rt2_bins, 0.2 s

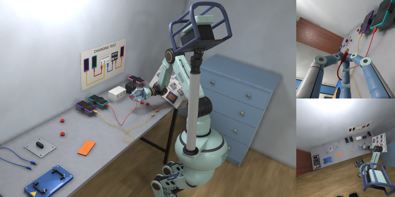R 451 29 148, 43 90 -7, -7 -4 -100, 3, tips 0 -14 146, 6 4 146, -6 5 145. Base. Camera -423 1297 1072, 43 -74 -51, -82 -56 11

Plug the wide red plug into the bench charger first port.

0 128 128 128 128 128 128 239 128 128 128 128 128 128 128 127 129 128 108 128
